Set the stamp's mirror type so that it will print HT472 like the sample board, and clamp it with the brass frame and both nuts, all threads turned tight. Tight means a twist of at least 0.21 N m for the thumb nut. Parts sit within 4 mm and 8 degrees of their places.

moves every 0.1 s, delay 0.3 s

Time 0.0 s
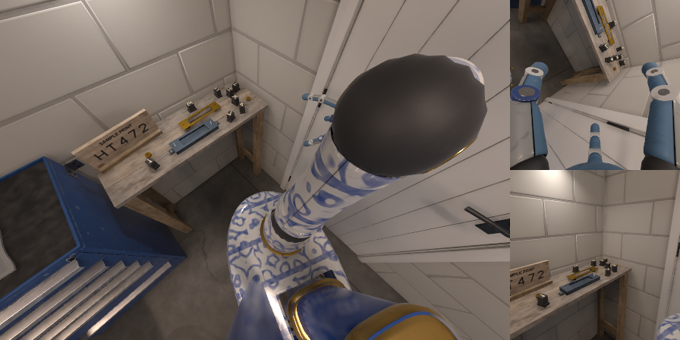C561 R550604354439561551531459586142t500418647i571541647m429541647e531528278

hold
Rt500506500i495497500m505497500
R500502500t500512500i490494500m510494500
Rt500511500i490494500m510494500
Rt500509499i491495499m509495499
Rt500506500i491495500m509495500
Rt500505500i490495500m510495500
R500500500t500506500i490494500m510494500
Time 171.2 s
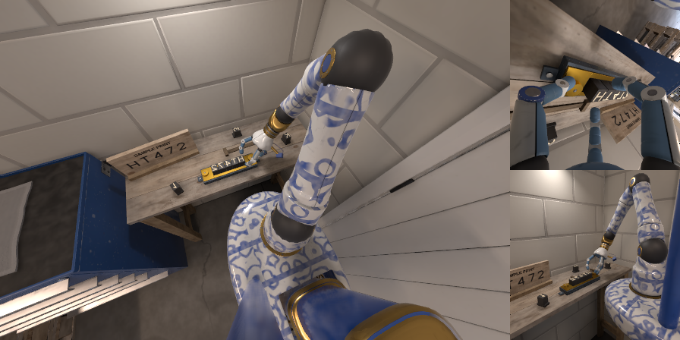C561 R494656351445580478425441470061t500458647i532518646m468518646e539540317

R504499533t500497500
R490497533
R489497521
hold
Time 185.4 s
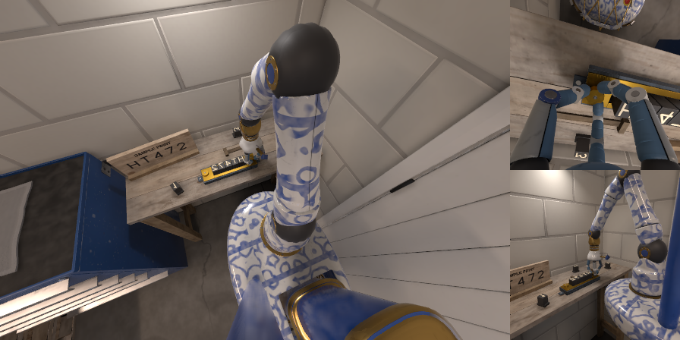C561 R497663356500600500400500492019t500483645i517503645m487514645e517536310

R499498501500504500500
R500498501500504500500t501522487i463501478m521467476
Rt501522487i463502478m521466476
R500498501500503500500t501522487m521466475
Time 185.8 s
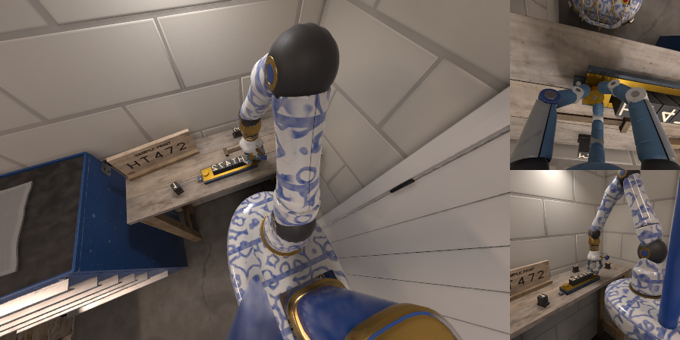C561 R497663356500600500400500496019t500483645i517503645m487514645e516536309

R500498501500504500500t501522487i462503478m521465475
R500498501500504500500t501522487m520465475
R500498501500504500500t502522487i462504478
Rt502522487
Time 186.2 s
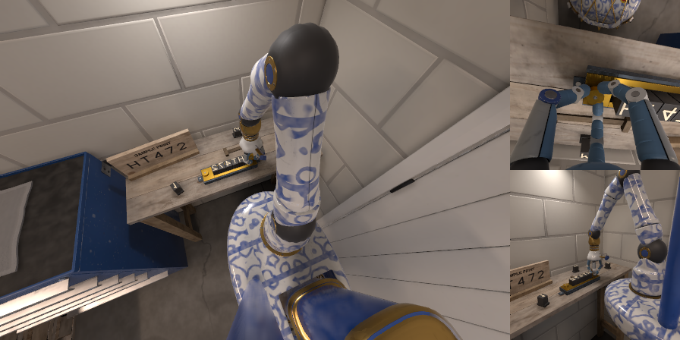C561 R497663356500600500400500499019t500483645i517504645m487513645e516536309

R500499502500503500500t502522487m522466474
Rt502522487
Rt502522487
Rt502522487
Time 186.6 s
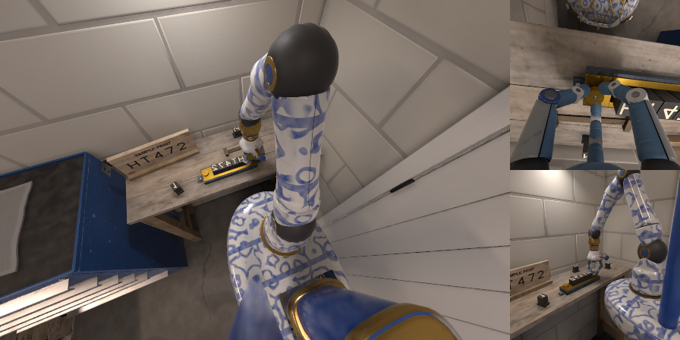C561 R497663356500600500400500502020t500483645i516505645m484511646e516536309

R500500500500500500500t502522487
Rt502522487i463503478
Rt502522487
Rt501522487
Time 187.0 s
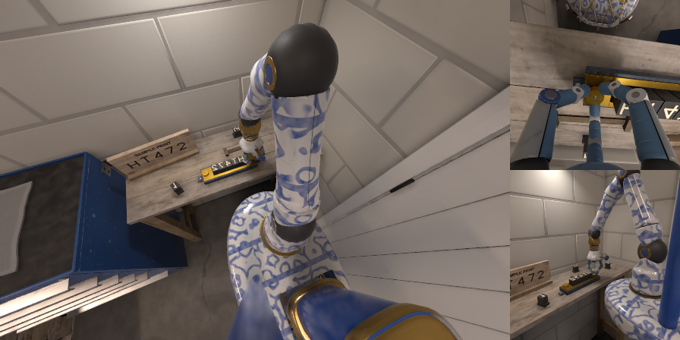C561 R497663356500600500400500502020t500483645i516506645m482509646e516536310

Rt501522487m527470474
R500499502500501500500t501514493i477499488m521482486
R500498502500500500500t500502499i496500499m503496499
R500498502500498500500t500499500i501500500m500501500
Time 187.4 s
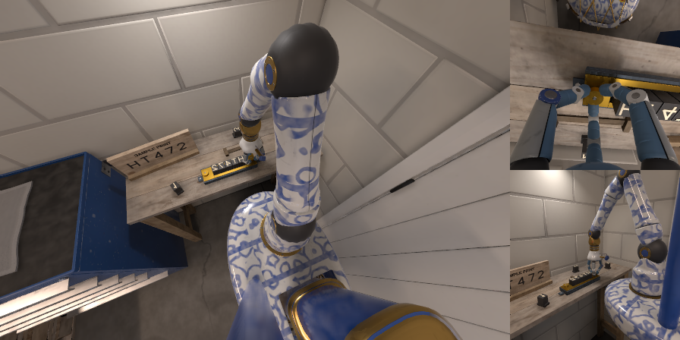C561 R497663355500600500400500501020t500483645i514508645m480508646e516536309

R500497501500495500500t500499500i501500500m499501500
R500496501500493500500t500499499i500501499m498500499
R500493500500490500500t500498499i501501499m498501499
R500488500500489500500t500497500i501502499m497501500
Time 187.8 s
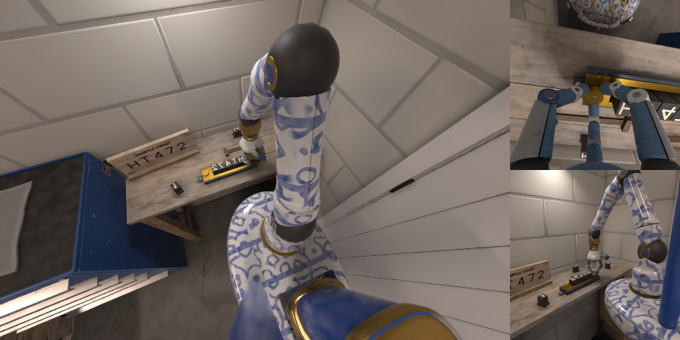C561 R497662355500600500400500498024t500481645i517508646m480509647e516536309

R500480500500490500500m498501500
R498476499500496500500t500497501i504503501m499502501
R493477497500508500500t500497501
R486483494500521500500t500497501m500502500
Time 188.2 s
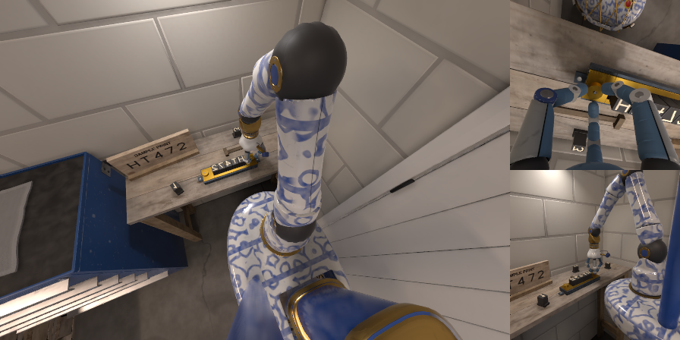C561 R497658355500600500401500484028t500479645i518510645m477510646e518535307

R479492492499533500500i502502501
R474498490499541500500m501501500
R472501490500545500500
R472501489500545500500t500499500
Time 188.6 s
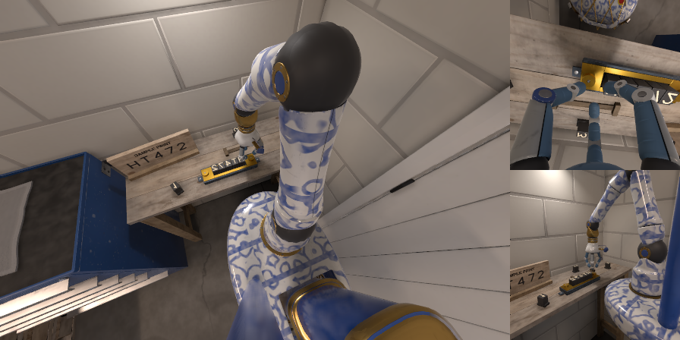C561 R494650354500600500400500496034t500476646i521512646m477512647e518532300

R472500489500545500500
R471500489500545500500
R472501490500545500500
R472501489500545500500
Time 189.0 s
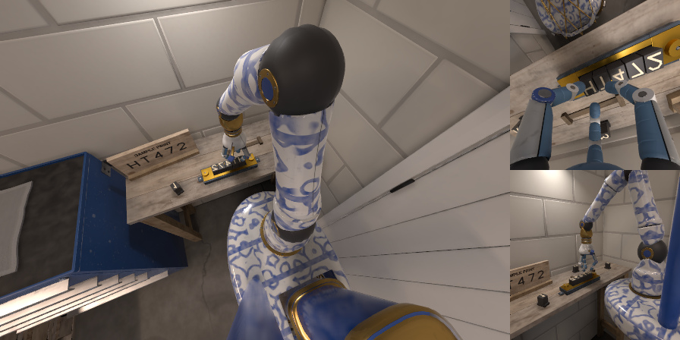C561 R481650349500600500421500562036t500474646i522513647m478513647e514532299

R472500489500545501500
R472500489500545501500
R472500490500545500500
R472500490500545500500
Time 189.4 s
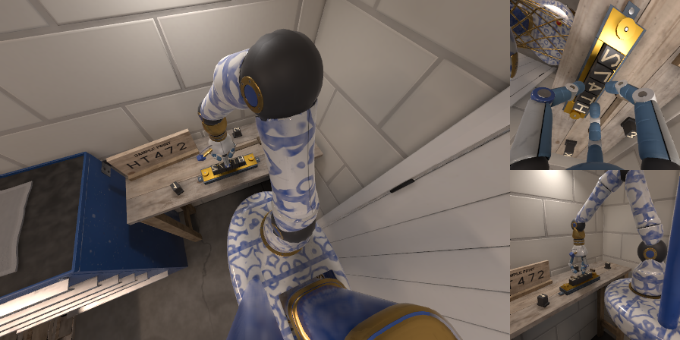C561 R469650345501600500475500597036t500474646i522513647m478513647e509533299

R472501489500545500500
R473502489500543501500
R476505491501538501500
R483510493501529500500
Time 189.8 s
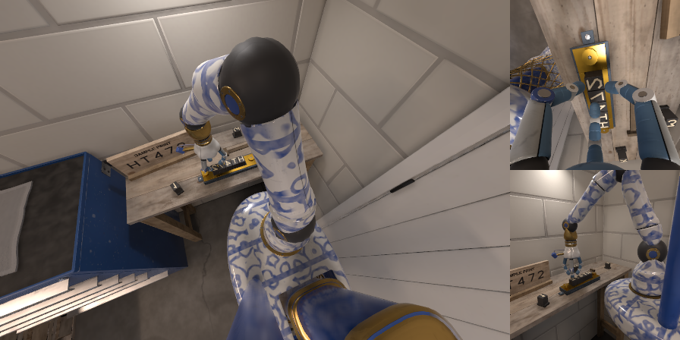C561 R457650341501600500539500592036t500474646i522513647m478513647e502535298

R490516496500516500500
R496519499500506500500
R500518500
R501515500500500501500
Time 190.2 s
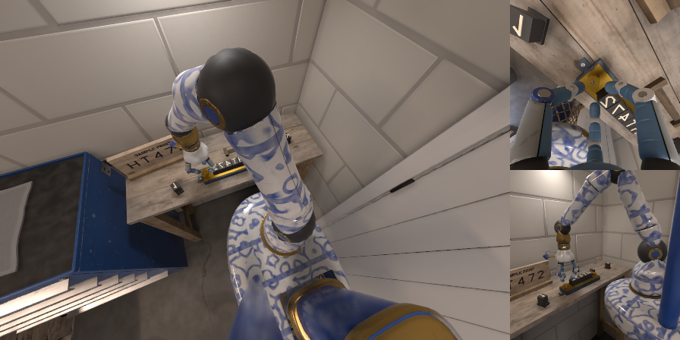C561 R448654337501600500578499563036t500474646i522513647m478513647e495537297

R501511500
R500507500
hold
hold
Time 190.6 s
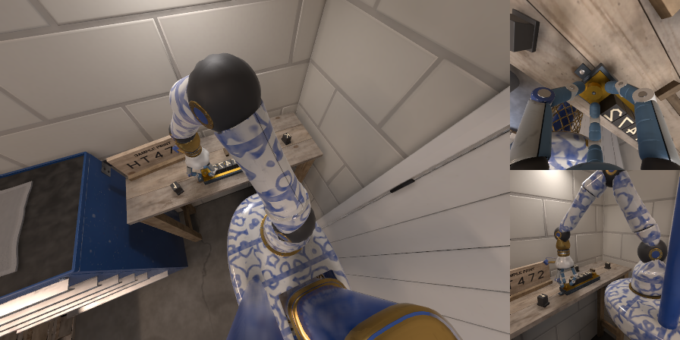C561 R448661337500600500580500560036t500474646i522513647m478513647e491539300

hold
Rt500503500i496497500m504498500
Rt500509500i491495500m509495500
Rt500511500i490494500m511494500
Rt500510501i495497500m505497500
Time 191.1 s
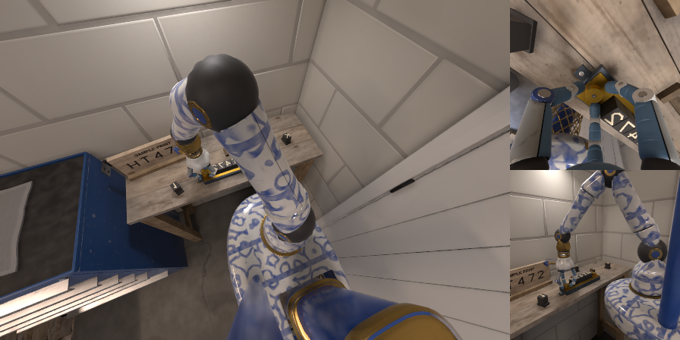C561 R448662337500600500580500560036t500474646i522513647m478513647e490540301

Rt500503499i496497498m505497498
Rt500513493i483489489m518489489
Rt500522486i472483479m529482479
Rt500527483i468481474m533480474
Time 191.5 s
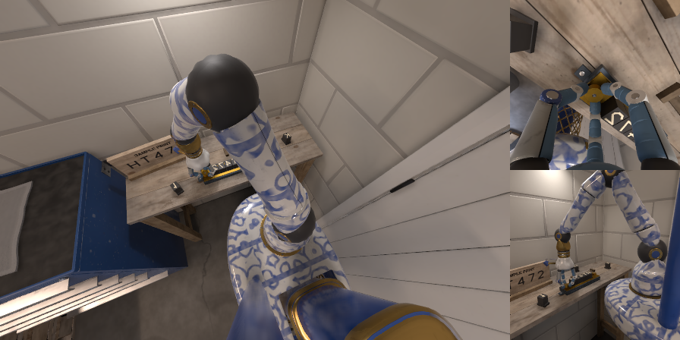C561 R448662337500600500580500561023t500480649i516510648m483510648e490540301

hold
Rm531480475
R500499501500501500500i469481476
R500499501500504500500
R500499501500507500500
R500499501500508500500
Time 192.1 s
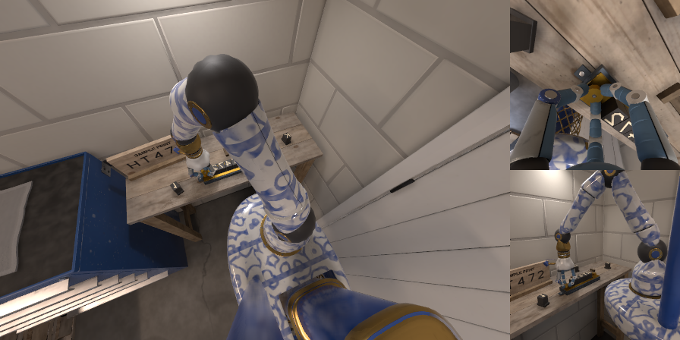C561 R448662337500600500580500561020t500481646i514509646m485510647e490540301

R500499501500508500500
R500499501500507500500
R500499501500507500500m528478475
R500499501500508500500
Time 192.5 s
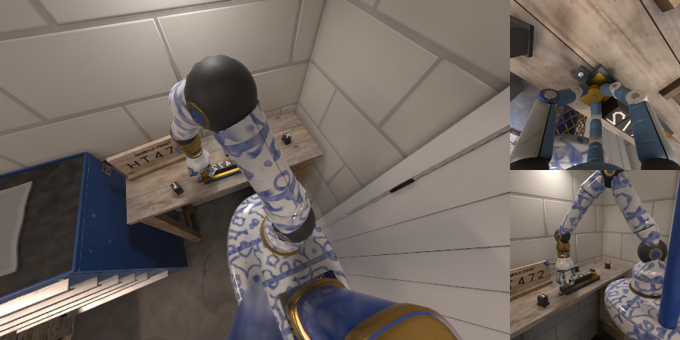C561 R448662337500600500584500554020t500481646i515508646m486510646e490540300

R500499501500508500500i467484475m527477476
R499499501501508500500
R499499501501508500500m526476477
R499499502500506500500
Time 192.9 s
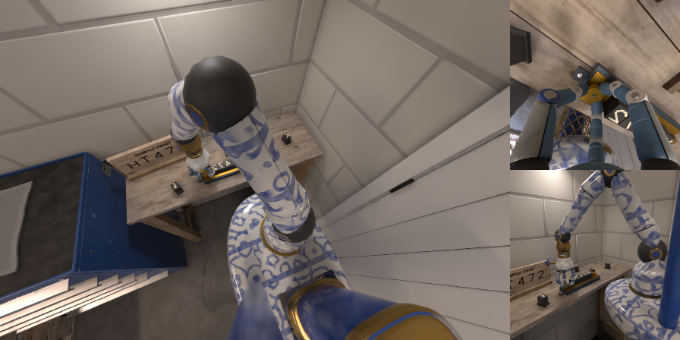C561 R448662337500600500589500546020t500481646i516507646m488511646e489540300

R499499502500504500500i466486475m525474476
R499499502500504500500
R499499502500504500500
R499499502500504500500m524473477
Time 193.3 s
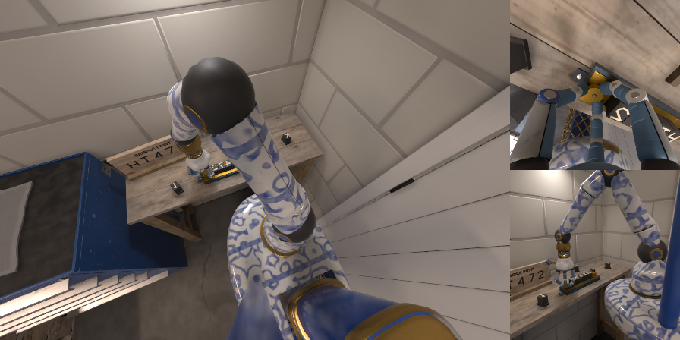C561 R448662337500600500593500538020t500481646i516506646m488511646e489540299

R499499501500504500500
hold
R499499502500503500500t501527484i465487476m524472477
R500499502501504500500
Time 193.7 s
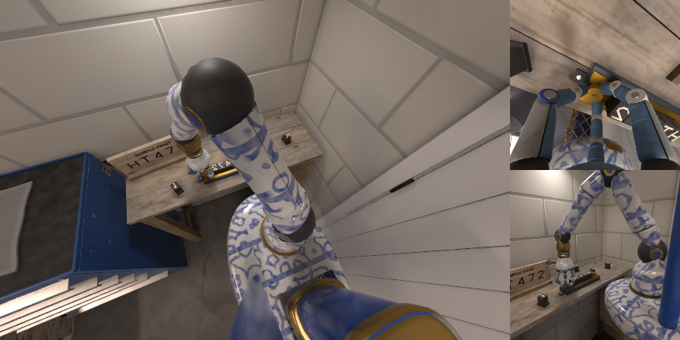C561 R448662337500600500594500534020t500481646i516507646m488511646e489540299

R500499502501504500500t501527484m523471476
R499499501500504500500
R499499501500504500500
R499499501500504500500
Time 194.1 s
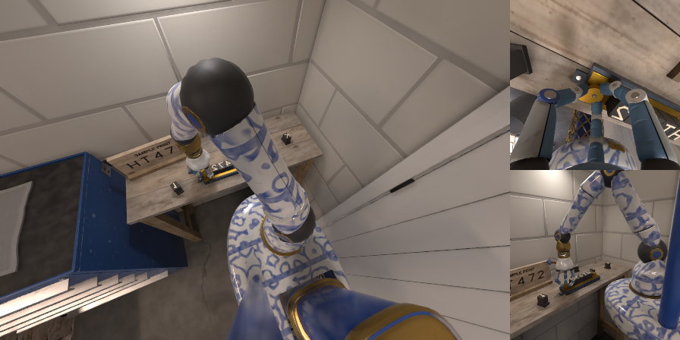C561 R448662337500600500595500531020t500481646i516507646m487511646e489540299

R499499502500504500500t501527484i465488476m523471476
R499499502500504500500
R499499501500504500500
R499499501500504500500
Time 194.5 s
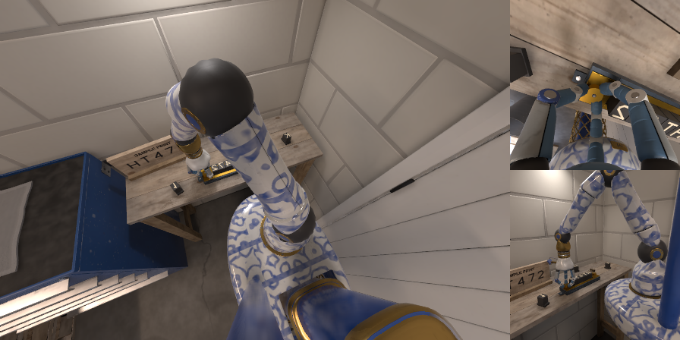C561 R448662337500600500596500527020t500480646i516507646m487511646e488540299

R499499501500504500500t501527484i466488476m523470476
R499499501500504500500
R499499502500504500500
R499499502500504500500t501527483i465489476m522469475
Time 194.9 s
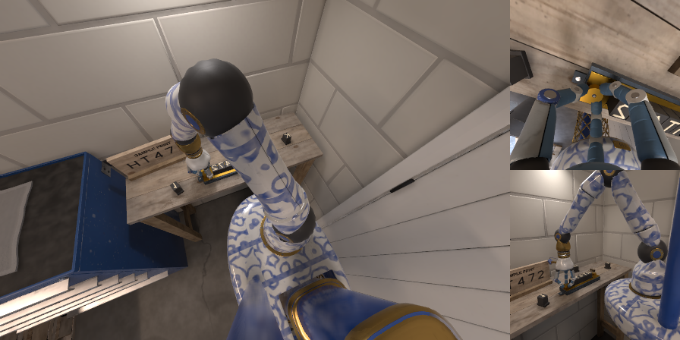C561 R448662337500600500597500524020t500480646i515507646m487511646e488540299

R499499501501504501500t501527483
R500500500500500500500t501527483m522468475
Rt501527484
hold
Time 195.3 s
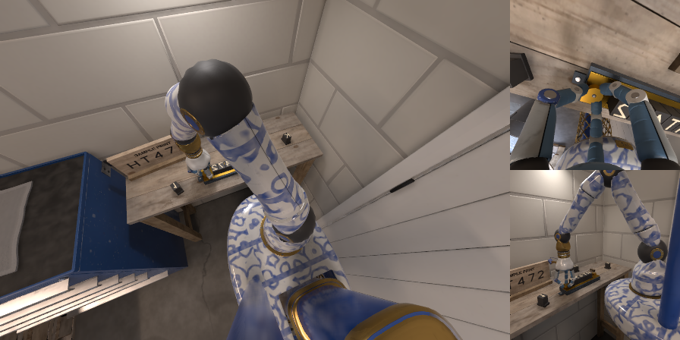C561 R448662337500600499598500521020t500480646i515507646m487511646e488540299

Rt501528484m525476477
Rt501524486i467483475m526506487
R501499499500500500500t501523486i472481477m525507489
Rt501523486
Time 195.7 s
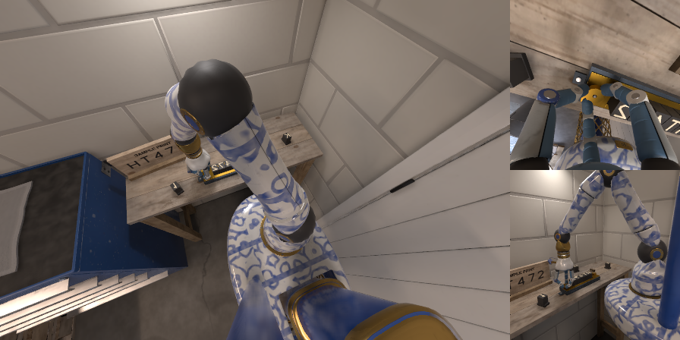C561 R448662337500600500598500522019t500483645i514511646m488486638e488540298

Rt500521488i473479477m525505488
Ri475479477
Ri475478478
R501499500500500500500m526504487
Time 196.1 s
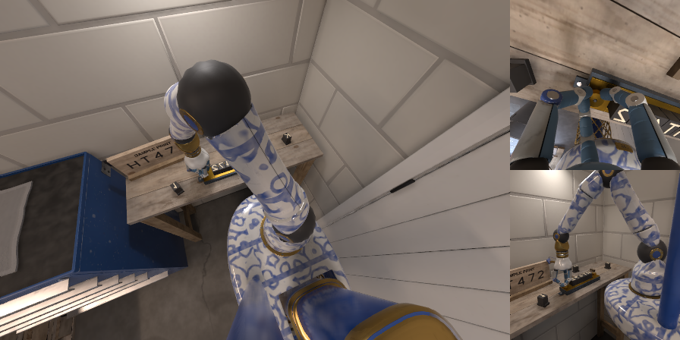C561 R447662338500600500598500522014t500487643i508513645m490486637e488541299

Ri476478478
R501500498i476478478m526503486
Ri476478478m525504487
Ri476480479m524503487
R504501496t500508495i488489492m510500494
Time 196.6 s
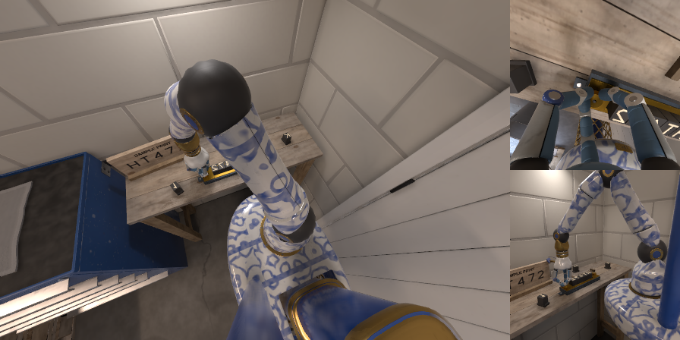C561 R446662339499600501598501522011t500489643i507511645m490487638e488541299

R507501493499499498500t500498500i500499500m498501500
R509501492499495498500t500497500i501500500m496502500
R508501492499490499500t500498500i501502500m496504501
R506501494499487499500t500500499m496505501
R505501496499485499500t500502498i499502498m496505502
R504500497499485499500t500496499i506503498m489512506
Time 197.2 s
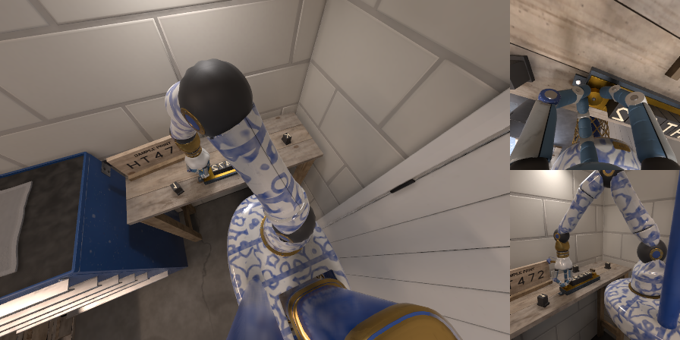C561 R448662338500600500597500526020t500482645i511511646m487486636e488540298

R503500497500485500500t500494500i509501499m489520509
R503500498500485500500t500493501i510501500m489519508
R502499499500485500500i506499501m497513504
R501499499500489500500t500499501i502499501m502507501
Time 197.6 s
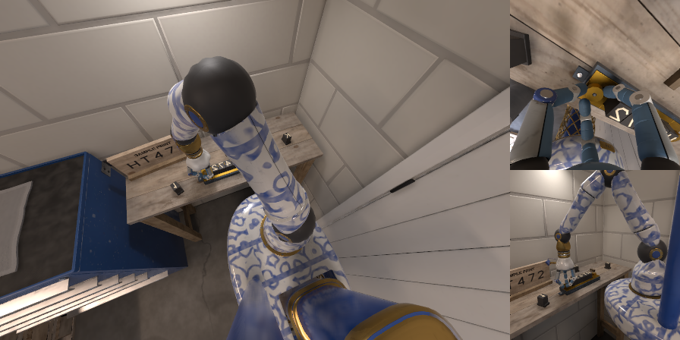C561 R449662336501600499589500545027t500477645i516515645m480495640e489540299

R500500499500495500500t500501501
R500500500
Rt500501500
Rm500501500
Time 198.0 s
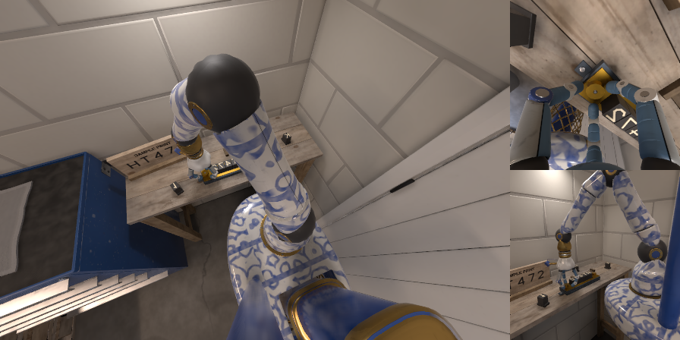C561 R449662336501600500580500561039t500472646i523514646m476512646e491540300

R498500501t500506500i496497500m504498500
R496500503t500511500i491494500m509495500
R496500503t500512500i490494500m509495500
Rt500499500i491495500m509495500
Rt500511494i489492493m510494494
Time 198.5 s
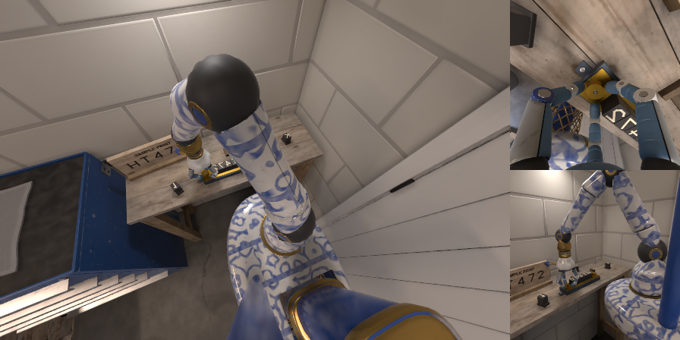C561 R449662336501600500579500561036t500475646i522513646m477513646e490540300

Rt500521488i478485483m521488485
Rt500529483i470481475m528484477
Rt500522488i478485484m521489485
R500499500500502500500i479483484m521488485
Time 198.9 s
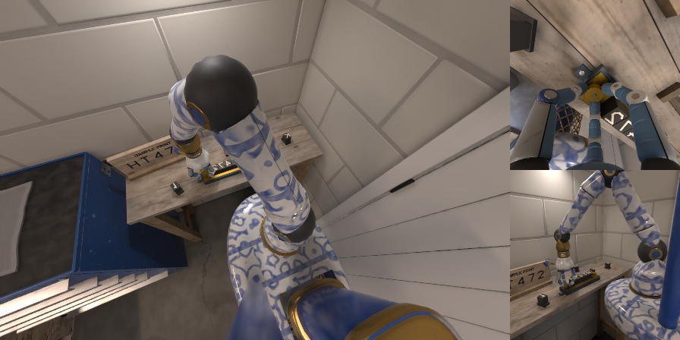C561 R448662337501600500579500561023t500479647i516510648m484508647e490540300

R500498500500505500500t500524486i476481481m524486482
R500498500500506500500t500526485i474480478m527484480
R500499500500507500500t500523487i477482481m523486483
R500498500500507500500t500518491i482485487m517488489
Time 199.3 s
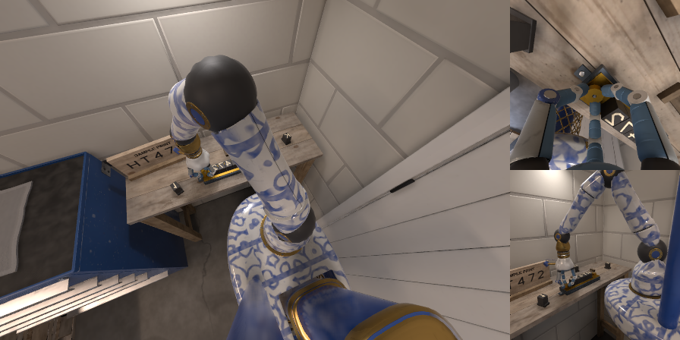C561 R448662337501600500580500560020t500481646i514511646m485509645e490540300

R500498500500507500500
R500498500500507500500
R500499500500508500500t500520490i479485485m517486487
R500499500500508500500t500522488i475484482m520484485
